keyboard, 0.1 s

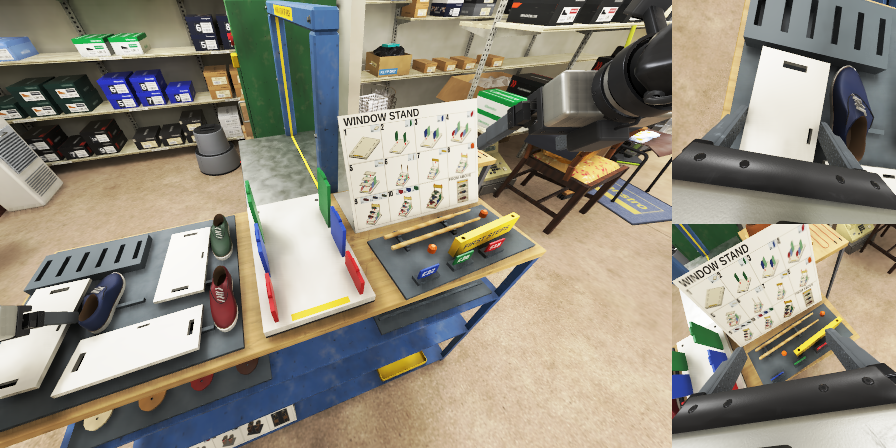R 282 157 343, 0 73 68, 100 0 0, 110. L -554 443 189, -14 88 46, 96 0 30, 95. Base. Camera 1339, 0 69 72, 100 0 0

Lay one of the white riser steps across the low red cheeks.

L> d3 r14 e1 x10
